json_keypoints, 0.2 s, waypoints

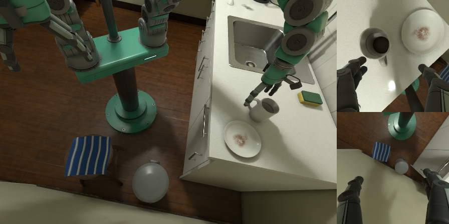R 455 -279 1224, 0 0 -100, 16 99 0, 126, tips 0 -75 146, 12 74 147, -12 74 147. L 737 313 1036, 17 0 -99, -4 -100 0, 114, tips 0 66 146, 12 -65 147, -12 -65 147. Camera 808 -222 1495, -36 33 -87, 53 84 11
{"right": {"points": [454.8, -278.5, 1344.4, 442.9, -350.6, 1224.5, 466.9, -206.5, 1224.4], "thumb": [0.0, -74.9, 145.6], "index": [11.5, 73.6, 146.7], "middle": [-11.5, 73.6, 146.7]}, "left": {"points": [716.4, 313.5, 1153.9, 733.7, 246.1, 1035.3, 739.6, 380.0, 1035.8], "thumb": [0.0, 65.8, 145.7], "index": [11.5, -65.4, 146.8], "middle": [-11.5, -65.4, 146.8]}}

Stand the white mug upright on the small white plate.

{"right": {"points": [454.8, -278.6, 1344.5, 442.8, -350.7, 1224.5, 466.8, -206.5, 1224.5]}, "left": {"points": [736.6, 335.4, 1153.8, 753.5, 271.1, 1035.2, 760.4, 398.5, 1035.8], "thumb": [0.0, 63.0, 145.6], "index": [11.5, -61.0, 146.8], "middle": [-11.5, -61.0, 146.8]}}
